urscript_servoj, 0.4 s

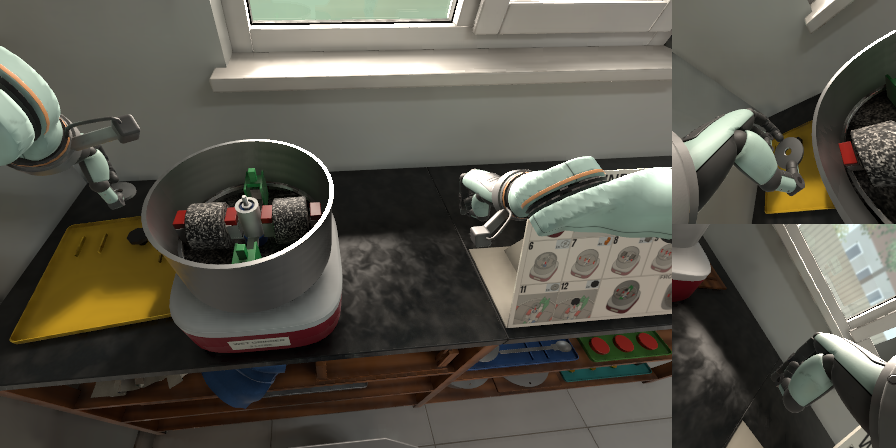R joints 86 90 -82 134 59 -70 92, 491 -267 198, 23 -13 -96, 96 16 21, 0, tips 18 36 68, 15 37 103, 5 36 63. L joints 85 82 -56 126 107 -116 131, 480 265 282, 3 -5 -100, -87 -49 0, 20, tips 13 -16 91, 14 -61 92, 5 -38 53. Torso joints 221. Base. Camera 156 -7 561, 66 -7 -75, -8 -100 1
servoj([1.4939, 1.5740, -1.4341, 2.3463, 1.0276, -1.2239, 1.6132]) # right
rq_move(255) # right
set_thumb([0.018, 0.036, 0.068]) # right
set_index([0.015, 0.037, 0.103]) # right
set_middle([0.005, 0.036, 0.063]) # right
servoj([1.4795, 1.4298, -0.9792, 2.2027, 1.8702, -2.0250, 2.2938]) # left
rq_move(191) # left
set_thumb([0.013, -0.016, 0.091]) # left
set_index([0.014, -0.061, 0.092]) # left
set_middle([0.005, -0.038, 0.053]) # left
set_torso([0.221])
set_base([0.000, 0.000, 0.0000])

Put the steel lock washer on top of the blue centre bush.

servoj([1.4935, 1.5752, -1.4339, 2.3473, 1.0269, -1.2225, 1.6131]) # right
set_thumb([0.018, 0.037, 0.067]) # right
set_index([0.015, 0.039, 0.104]) # right
servoj([1.5880, 1.1866, -1.0427, 2.1578, 1.8640, -2.0718, 2.3707]) # left
rq_move(239) # left
set_thumb([0.013, -0.028, 0.087]) # left
set_index([0.016, -0.049, 0.087]) # left
set_middle([0.005, -0.038, 0.054]) # left
set_base([0.000, 0.000, -0.0002])
